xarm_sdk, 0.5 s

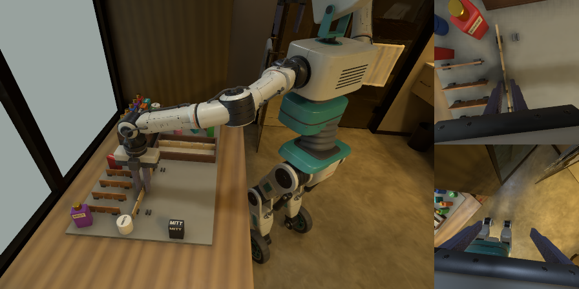R 362 -87 442, 0 0 -100, 0 -100 0, 128. L 109 761 37, 0 0 -100, -59 -81 0, 20. Base. Camera -470 880 664, 64 -47 -61, -55 -83 6
right.set_servo_cartesian([362.4, -86.6, 441.9, -180.0, 0.0, 0.0])
right.set_gripper_position(850)
left.set_servo_cartesian([108.9, 761.3, 37.1, -180.0, 0.1, -36.2])
left.set_gripper_position(134)
base.move(0.0, 0.0, 0.0)

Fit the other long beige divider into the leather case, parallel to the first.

right.set_servo_cartesian([362.3, -87.0, 441.9, -180.0, 0.0, 0.0])
left.set_servo_cartesian([109.4, 761.5, 32.7, -179.4, 0.3, -36.2])
left.set_gripper_position(1)
